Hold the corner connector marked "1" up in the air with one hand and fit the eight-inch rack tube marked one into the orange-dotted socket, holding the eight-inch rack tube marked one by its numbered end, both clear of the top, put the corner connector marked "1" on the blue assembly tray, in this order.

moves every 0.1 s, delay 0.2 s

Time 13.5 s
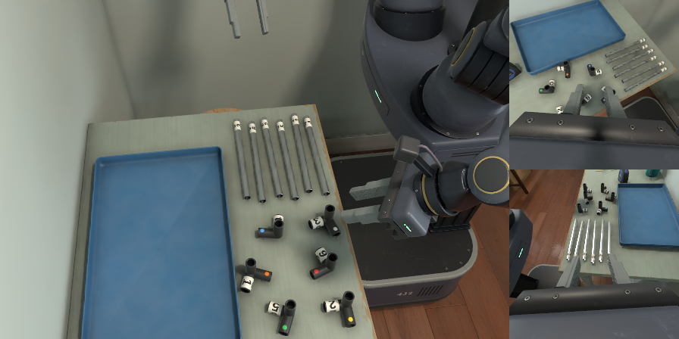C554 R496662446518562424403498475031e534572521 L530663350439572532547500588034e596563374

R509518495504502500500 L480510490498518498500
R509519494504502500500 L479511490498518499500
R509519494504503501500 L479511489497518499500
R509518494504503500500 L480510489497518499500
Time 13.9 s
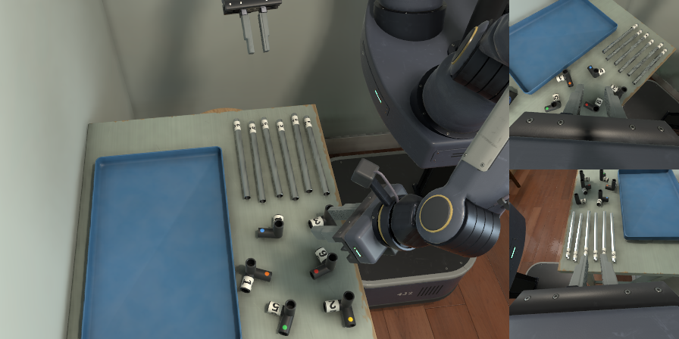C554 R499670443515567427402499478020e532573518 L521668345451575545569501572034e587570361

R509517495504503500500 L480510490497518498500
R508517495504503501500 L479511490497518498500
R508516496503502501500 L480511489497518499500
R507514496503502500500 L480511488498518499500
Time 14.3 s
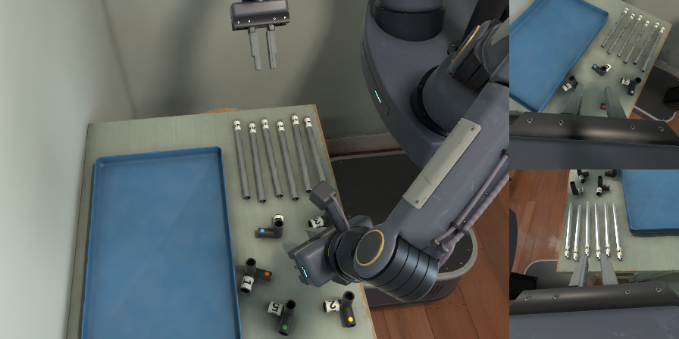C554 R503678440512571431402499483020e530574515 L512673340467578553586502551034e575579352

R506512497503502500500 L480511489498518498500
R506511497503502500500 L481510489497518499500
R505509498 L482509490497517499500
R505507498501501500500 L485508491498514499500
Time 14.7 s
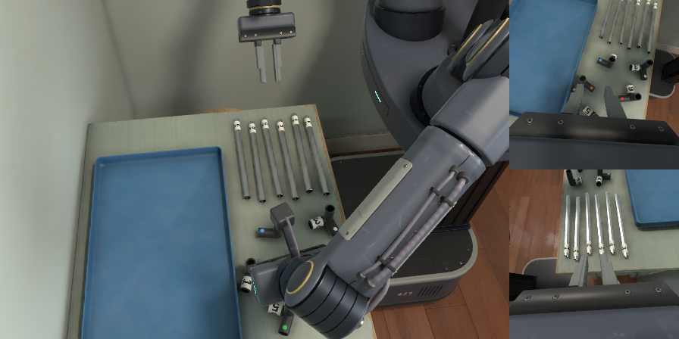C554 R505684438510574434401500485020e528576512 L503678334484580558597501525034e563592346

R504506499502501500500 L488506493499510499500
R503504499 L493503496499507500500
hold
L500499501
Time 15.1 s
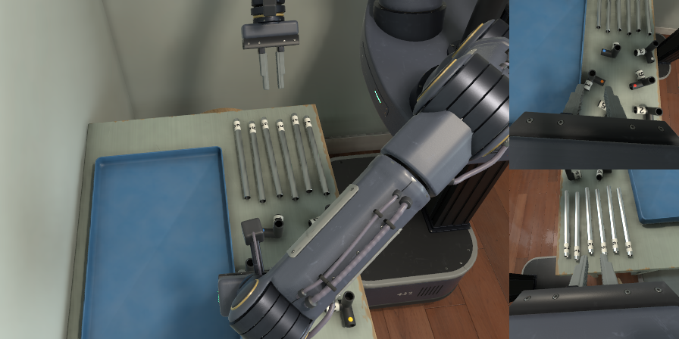C554 R506687437509576435401500486020e527577511 L497681330495581558600500509034e554601344

hold
R501500501
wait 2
L502498502
hold
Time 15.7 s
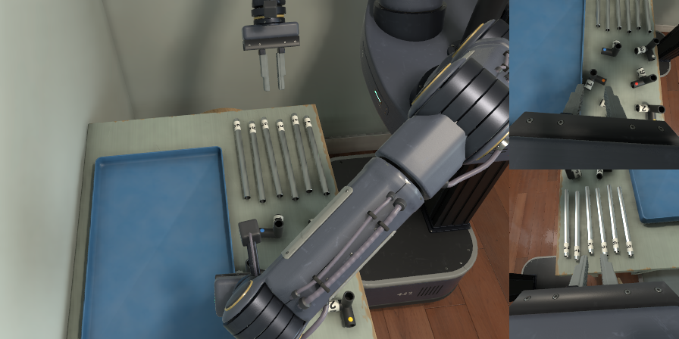C554 R506687437509576435401500486020e526577511 L497681330495582558600500508034e554602344

hold
hold
R506503498 L500503506499500500493
R512507494500501500500 L499508512
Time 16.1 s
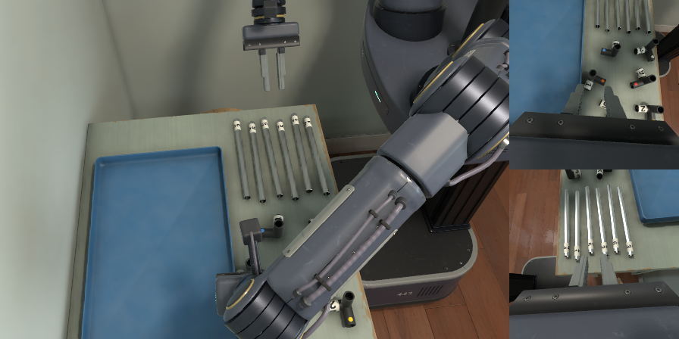C554 R506687437509576435401500486020e526577511 L497681331495582558600500508034e555601344

R518512491 L498513518500501500500
R522515488499502501500 L498516521
R521517487 L497518521500501500500
R517518488500501500500 L498518519
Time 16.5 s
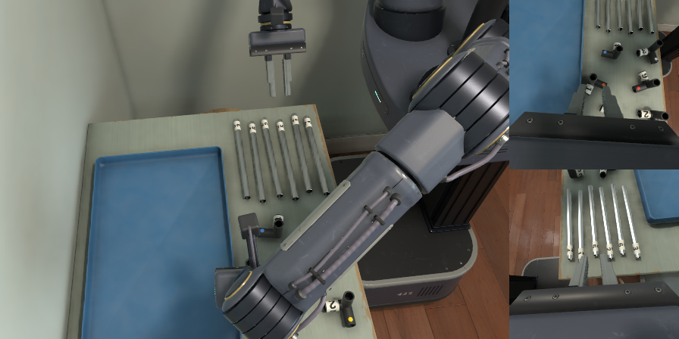C554 R512691434508576435401500488020e521582512 L496685336496582557600500508027e554600345

R511516490 L499517514
R505512493 L500514508e499506497
R501508497 L501510505
R501506498 L502507504
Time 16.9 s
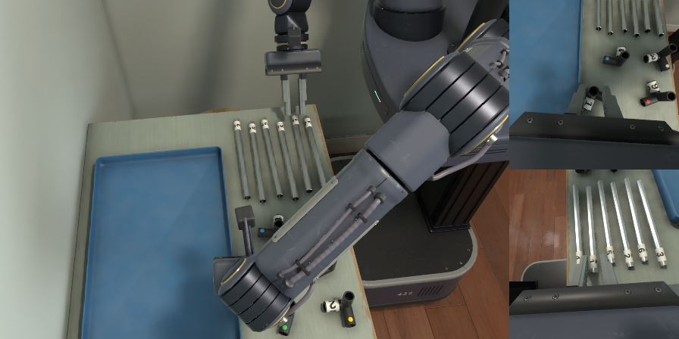C554 R518698428507576435401500489020e513593515 L495693343496582557600500507027e552602345

R501503499
hold
hold
L500499501
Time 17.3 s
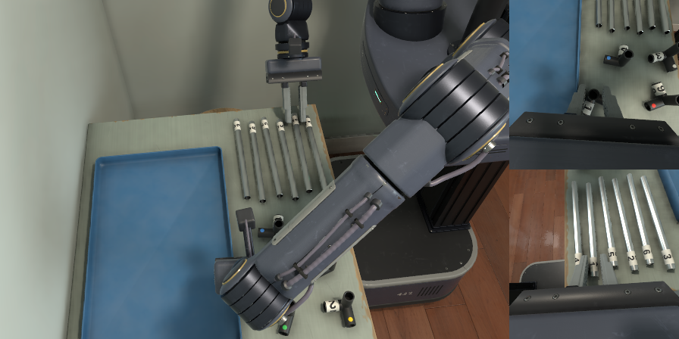C554 R518701427507576435401500489020e511596516 L495696344496582557600500507027e552603345

hold
R501499502
hold
hold
hold
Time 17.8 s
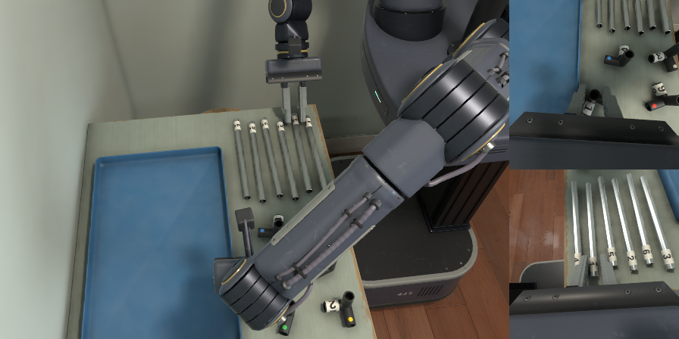C554 R518701428507576435401500489020e511596516 L495696344496582557600500507027e552603345

R501501501 L501499501
R501502501 L501500501
R501503501 L501501501
R501503501 L501501501
R501503501 L501500501
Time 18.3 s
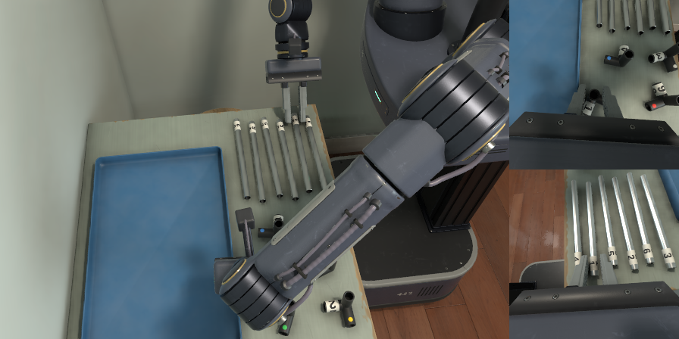C554 R518701428507576435401500489020e510597516 L495697344496582557600500507027e552603345

R501503501 L501500501
R501502501
R501499501 L501499501
hold
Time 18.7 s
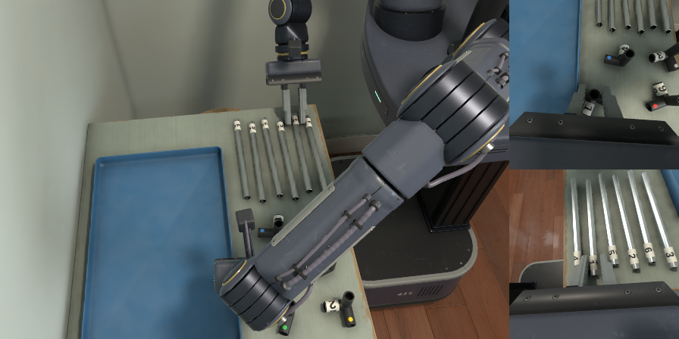C554 R518702428507575435401500489020e509599517 L495697344496582557600500507027e552603345

hold
R501500501
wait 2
R501499501500500500481 L501499501500500500473
hold
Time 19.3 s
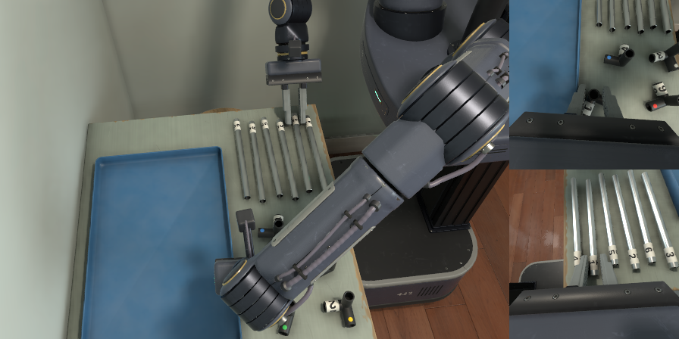C554 R518702428507575435401500489020e510599517 L495697344496582557600500507027e552603345

hold
R501500501
hold
hold
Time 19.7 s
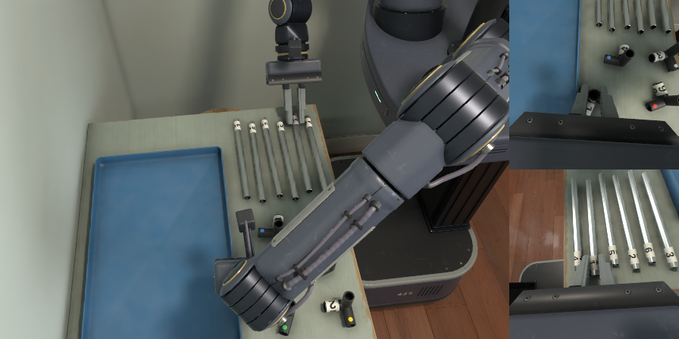C554 R518702428507576435401500489012e510598517 L496697344496582557600500507017e552603345

hold
hold
R501495501 L500488501
R501489501 L500477501
R501484500 L500467503499496500500
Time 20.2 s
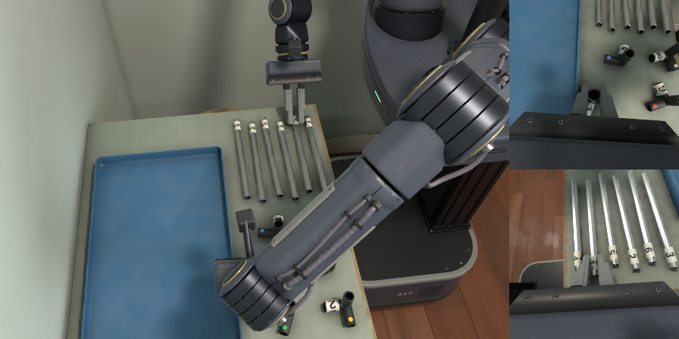C554 R518702428507576435401500489012e510597516 L495696344496582557600500507017e552602345

R501482500 L498465504500490500500
R500479501 L496471506500483500500
R498476500 L494481508500477500500
R491475498500500498500 L494488508500474500500
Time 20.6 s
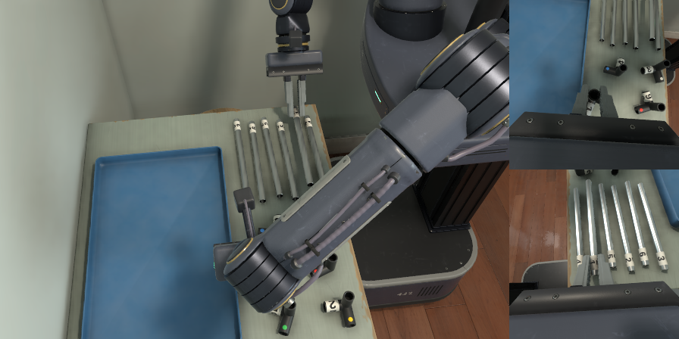C554 R518694428507576435401500489012e518586512 L494683345488582556598500521017e557592349

R483478495500500496500 L494491507500474500500
R477484494500500496500 L494493507500475501500
R473490493501500496500 L494493508499475501500
R472492493501500495500 L494493507499475501500
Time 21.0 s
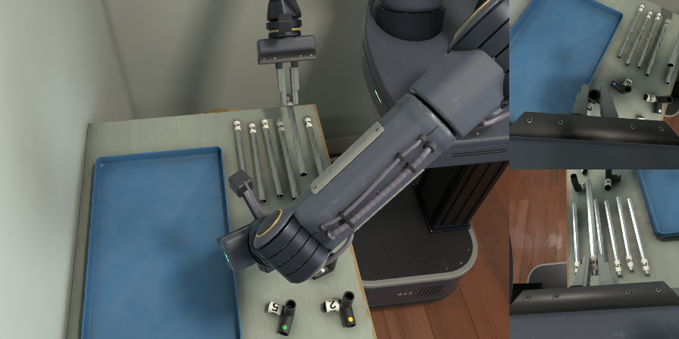C554 R511685425511575435401505489012e527576502 L491679348468582547583500556017e564583353

R472492492500499495500 L494494506499475502500
R473493492500500495500 L495494505499475504500
R473493493500500495500 L495493506499475505500
R473492493500500495500 L495493506498476506500
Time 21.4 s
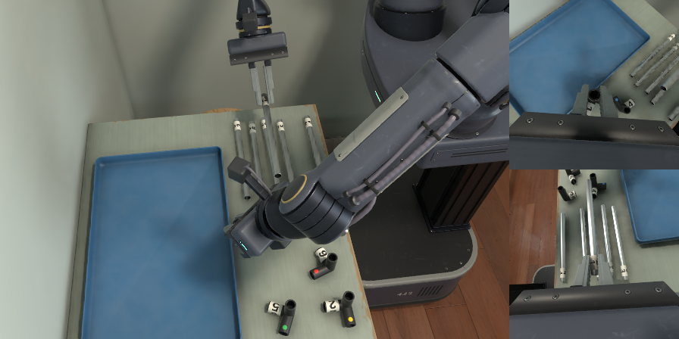C554 R499682422517575436401513489012e526578495 L488676351450581531555503583017e570576359

R471492492500500495500 L494494505498476506500
R472492492500500495500 L495494504497476507500
R473492492500500495500 L496494504497476507500
R477493493500500496500 L498494503497478507500
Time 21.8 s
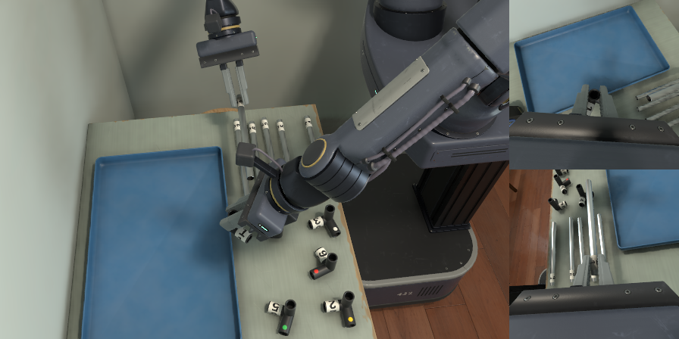C554 R486679418523574437403521488012e522584489 L485674353435576508522509597017e575572362

R482494494500500497500 L499495502497482506500e513513477
R484495492500500498500 L498494501496481507500
R489496491500500498500 L496491504496480508500
R493497489 L497492504496478509500
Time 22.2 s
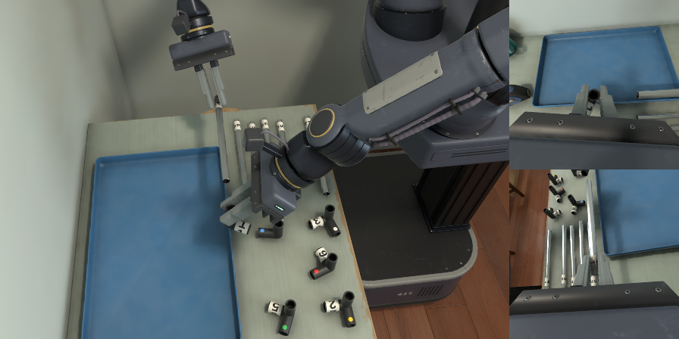C554 R478676414528573437404526488012e518590485 L484672353430569484491514599017e580576354

R498498490 L498492503496478509500
R501499491 L499493503496480508500
R502499493 L500495502497485505500
R502499495 L500496502498489504500
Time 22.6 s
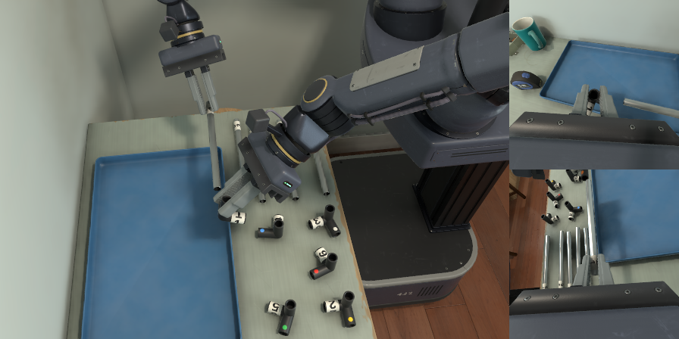C554 R476676410528573438405527488012e517593482 L483669355431559458459515590017e573581351

hold
hold
hold
L500498502
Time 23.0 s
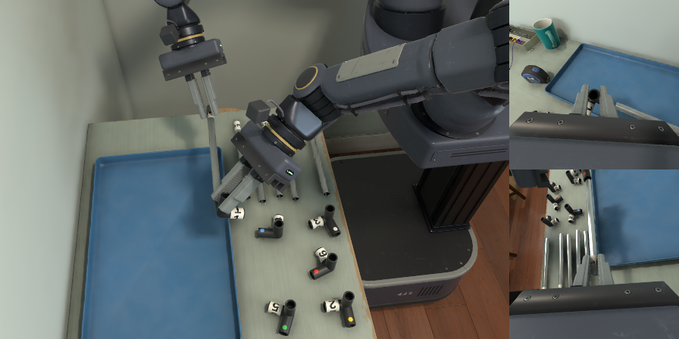C554 R476676408528573437404527488012e517593481 L483669355434556451450515585017e569582351

L499498503
L499498504
L500499505
hold
L500499504
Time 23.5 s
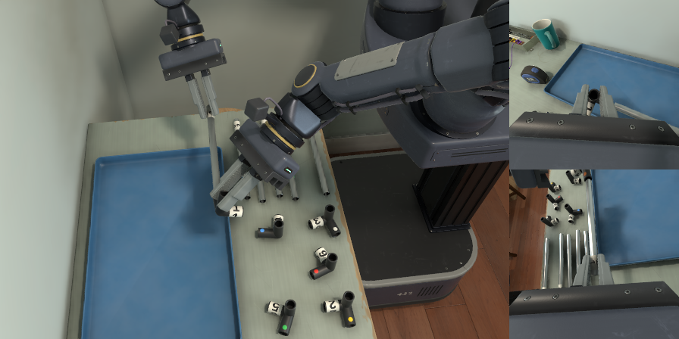C554 R476676408528573437404527488012e517593481 L482668356434556451450515585017e568582351

L500501503
L500503501502500500500
L500504499508502501500
L499504498513504502500
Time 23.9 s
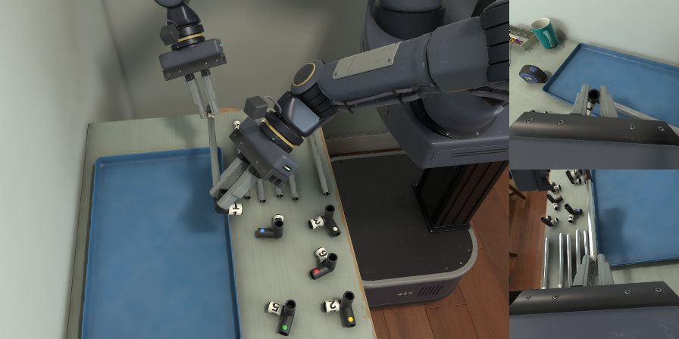C554 R476676408528573438404527488012e517593481 L482669357434557451450514585017e568583351

L500503498515505502500
L500503500514505502500
L500501502509504501500
L500499503504502501500
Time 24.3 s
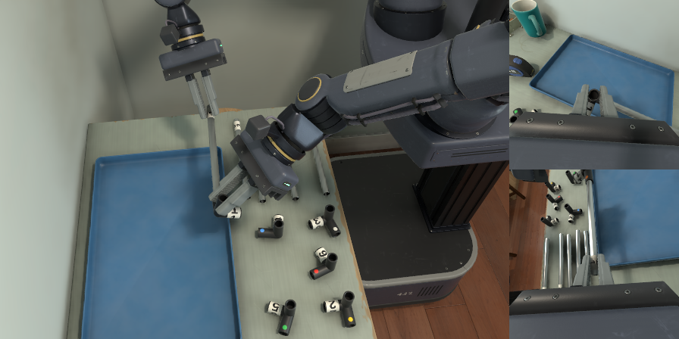C554 R476676408528573437404527488012e517593481 L482671356429563468455495589017e576582349

L500498504
L501498504501500500500
R501499501 L501499503
hold
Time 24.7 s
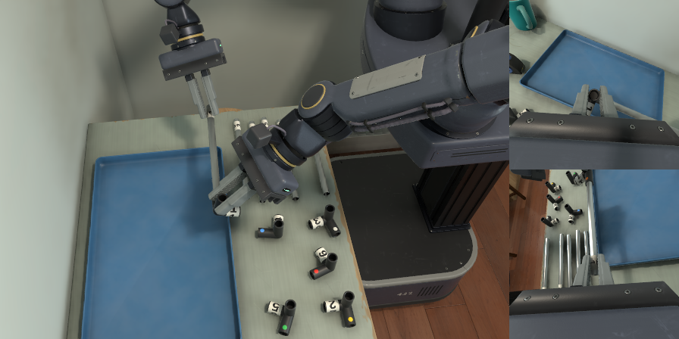C554 R476676408528572437404527488012e517593481 L481671357429564472457491590017e577582349

hold
hold
R501499497
R502499493499500501500 L501499501501501499500
R503499490498500503500 L500499502502501497500
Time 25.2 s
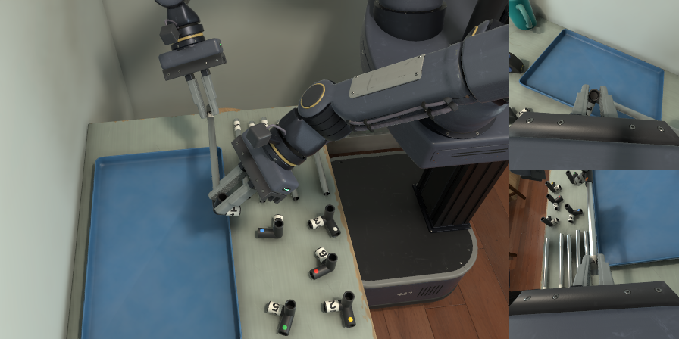C554 R476676408528573437404527488012e517594481 L481671357429564472457491590017e577582349

R503499489498500505500 L500499504503501495500
R503498489497500508500 L499500505504501492500
R503499490497500511500 L498500504504502489500
R503498491497500514500 L498499506504502487500
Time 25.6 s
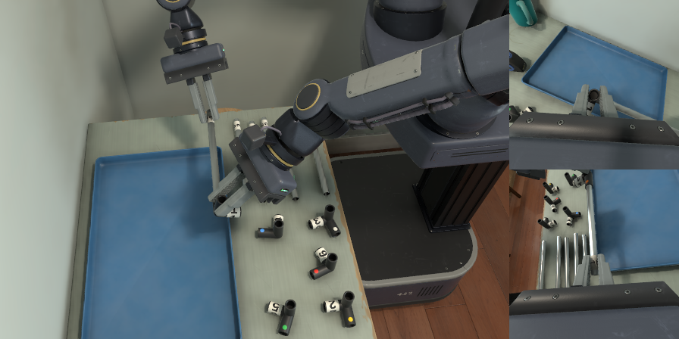C554 R476676405523574436403520488012e518592480 L481672355434570473455493589017e576579352

R503498493497500515500 L497499508504501485500
R503498495496499516500 L497500509505501484500
R503499495496499517500 L497501509506502484500
R503499494497500517500 L497501509505502484500
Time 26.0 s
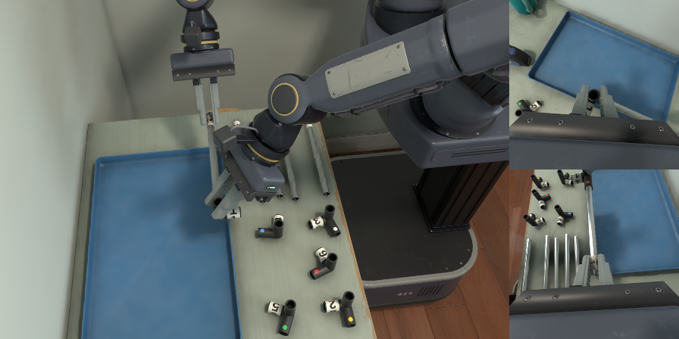C554 R476676404507575434401498488012e522586483 L480672354451584475454500589017e571577356

R503498494497499515500 L498500509505501485500
R503498494497499512500 L499500509505501489500
R503498494498499508500 L499500509504501492500
R503498492498499504500
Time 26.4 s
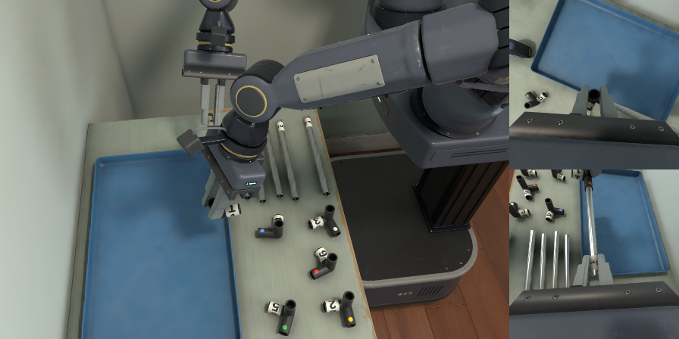C554 R476676403490573432404476488012e524583487 L479672355470593478456506589017e566582353

R504498490 L500499508504500499500
R504498489
R504498489
R504498490
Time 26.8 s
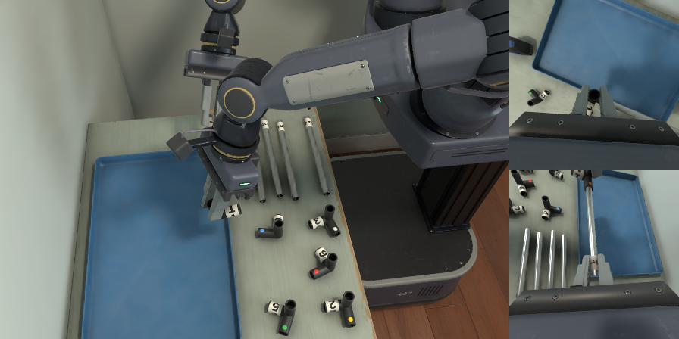C554 R476676402488572432405473488012e524583486 L479673354473594479455508589017e564583353

hold
hold
R504498496
R503498500498500500500 L499499513503501500500
R502498504499500500500 L499498511502501500500
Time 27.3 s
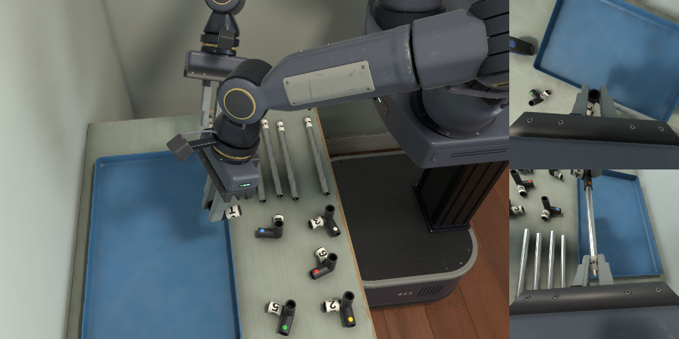C554 R476676402488572432405472488012e524583486 L479673354473594479456508589017e564583353

R502498507 L499498509501501500500
R501498508500500500500 L500499506500501500500
R500499509
R500500508 L501499501499500500500
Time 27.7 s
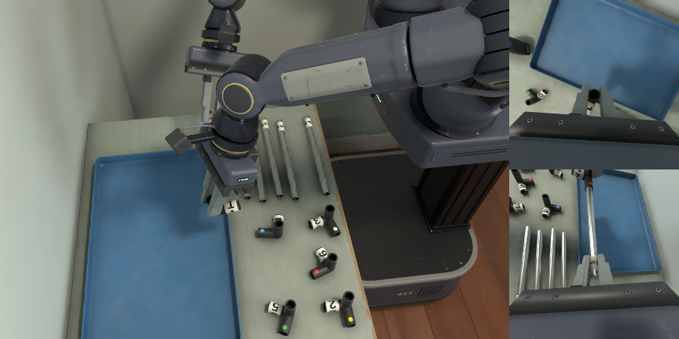C554 R476676405487572432405472488012e524582489 L479672357473594479457508590017e564583354

R500500508
R500499507501500500500
L501499497498500500500
hold
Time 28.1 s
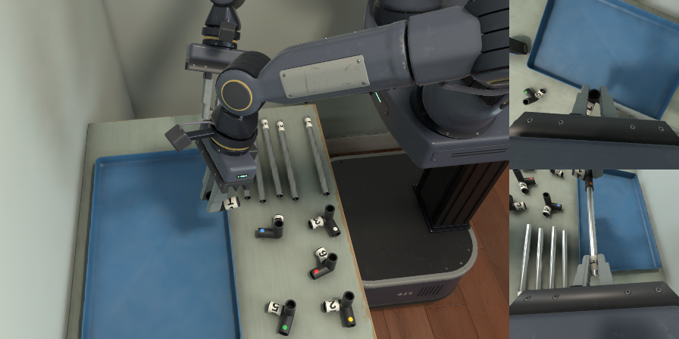C554 R476676406488572432405473488012e524582490 L479672358473594480457507590017e563583354

R499500505
R499500504
R500500501 L502499496
R500500499501500500520
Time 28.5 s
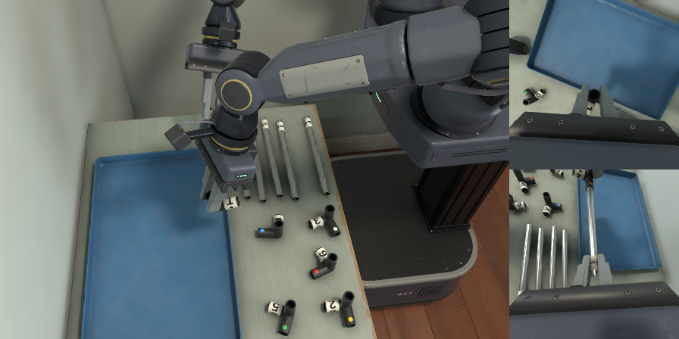C554 R476676406488572432405473488012e524582490 L479672358473594480457507590017e563583354

R500500500
hold
hold
hold
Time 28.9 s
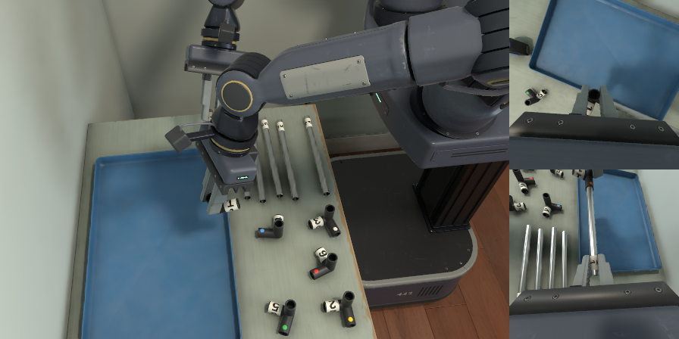C554 R476676406488573433405473488027e524582489 L479672356473594478457509590017e563583354

hold
R502498501
R502492505
R503485510 L500500500
R504478516499500499500 L496503495500500503500
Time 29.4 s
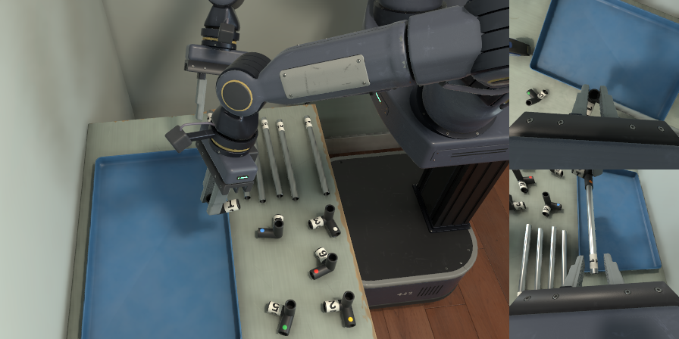C554 R476676406488573433405473488032e525581489 L479672356473594478457509590017e563583354

R506474521499500497500 L492508488499500506500
R510476527499499492500 L486514481498499510500
R514480530499499487500 L482519475498499513500e495514489
R514486529499499486500 L479522472497499514500e493517488
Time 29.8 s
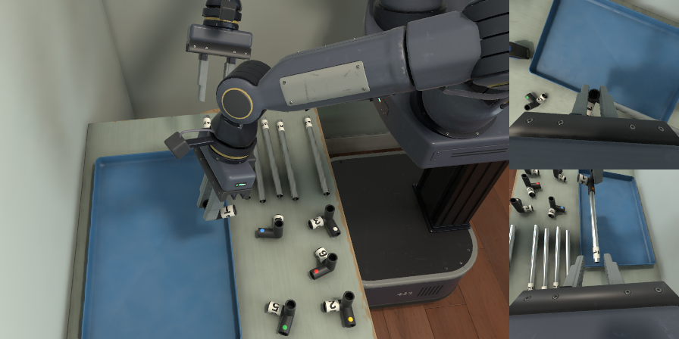C554 R478666413490573432404476488032e530574496 L476675353468592477457507590017e562585352

R513490524498499487500 L480525472497499514500
R510494518499500489500 L485526479498500510500
R507495514499500492500 L491527486499500505500
R505497508 L495523492
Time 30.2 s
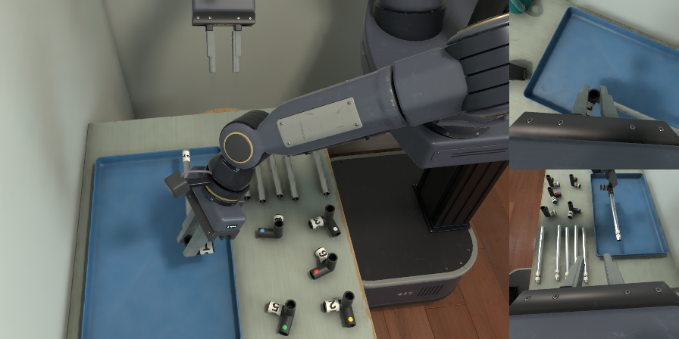C554 R483661424505572430401495487032e532572502 L467686341452583473454502589017e559592348

L497517497500500501500
R501499501 L500511499
L501505500
L501501501
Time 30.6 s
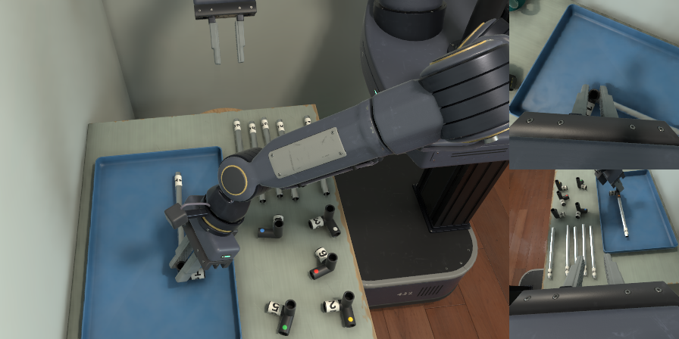C554 R485660427509571430401499487032e533572503 L465695337449582473454501589017e555598346

hold
hold
L501499501500500500500
hold
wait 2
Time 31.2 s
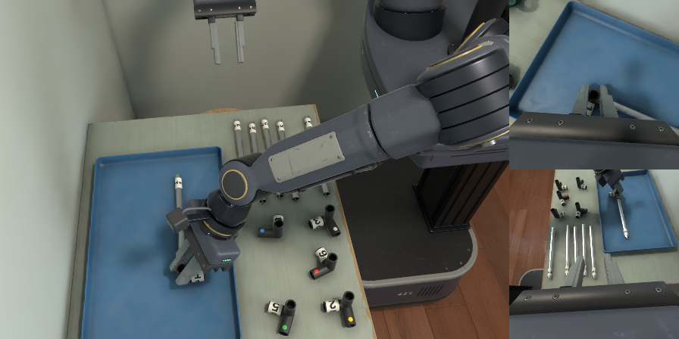C554 R485660427509571430401499487032e533572503 L465696337449582473454501589017e555598346

L501499501500500500521
hold
hold
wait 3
L501497501
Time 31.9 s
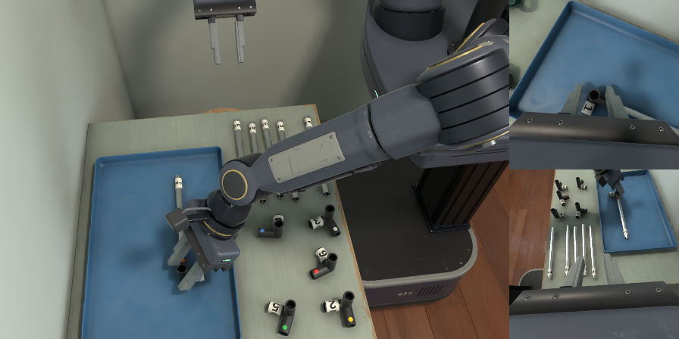C554 R485660427509571430401499487032e533572503 L465696337449582473454500589038e555598346

L502493502
L505488503499500500500
L507481504
R501499501 L510474506
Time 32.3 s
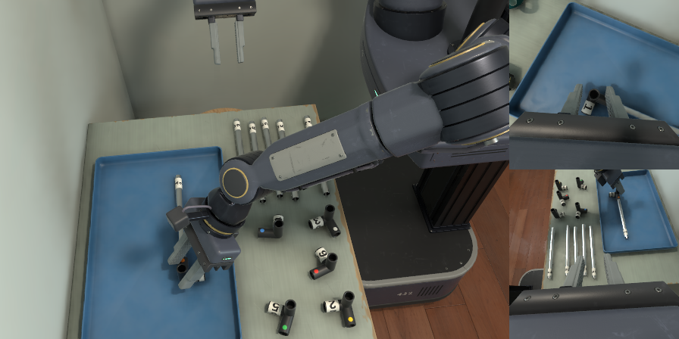C554 R485660427509571430401499487032e533572503 L466694338449582473454501589038e556596346

L515466508
L518464509
L517466509
L515472508
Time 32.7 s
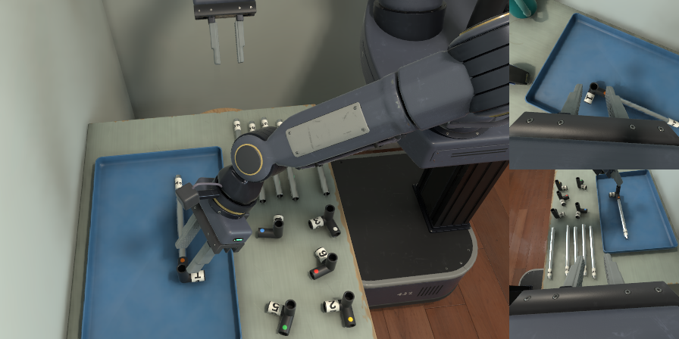C554 R485660427509571430401499487032e533572503 L472680340449581473454501589038e564586350

L512478506
L508484505
L504492503
hold
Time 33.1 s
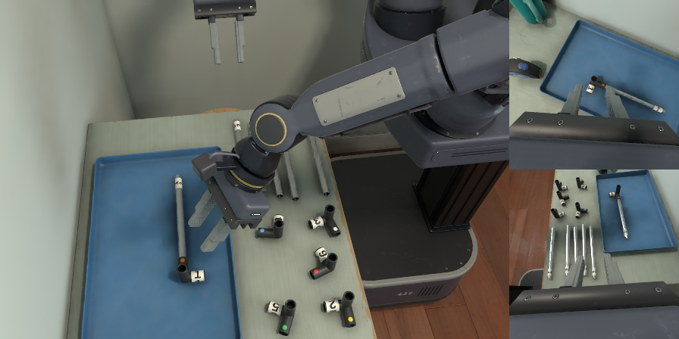C554 R485660427509571430401499487032e533572503 L477671343449582473454501589038e571579353

hold
hold
hold
hold
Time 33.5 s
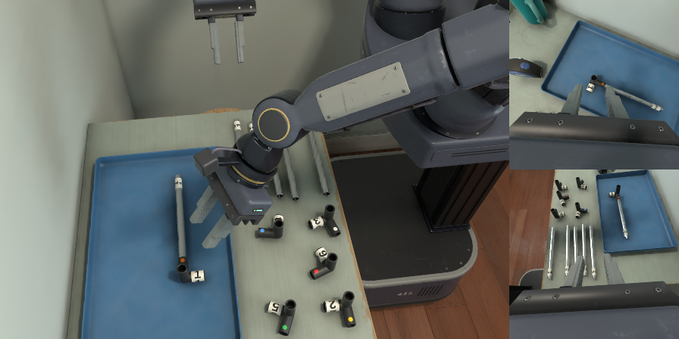C554 R485660427509571430401499487032e533572503 L477670343449582473454501589038e572579354

hold
hold
hold
hold
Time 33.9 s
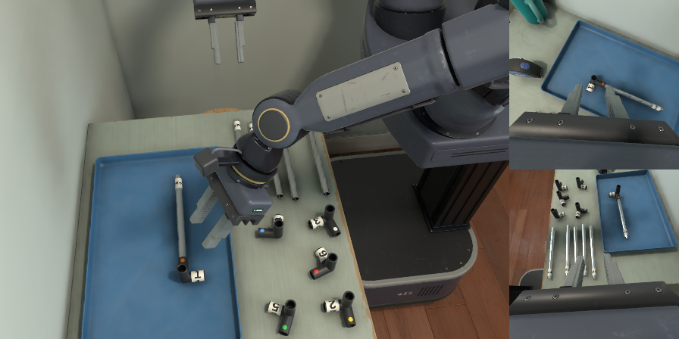C554 R485660427509571430401499487032e533572503 L477670343449582473454501589038e572579354

done
